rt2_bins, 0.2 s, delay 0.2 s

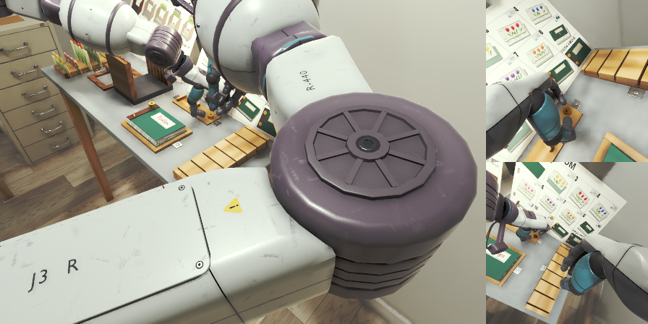R 720 43 191, -34 -4 -94, 93 13 -34, 14, tips 21 40 153, 34 75 154, 10 75 155. L 810 221 13, 0 -1 -100, -93 38 -1, 17, tips 24 -32 133, 26 -85 136, 9 -55 92. Base. Camera 369 -446 578, 48 54 -69, 78 -62 6

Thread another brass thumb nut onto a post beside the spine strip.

0 128 128 128 128 128 128 225 128 128 128 128 128 128 128 128 128 128 128 128 128 128 128 234 128 126 128 128 130 128 128 128 128 128 128 128
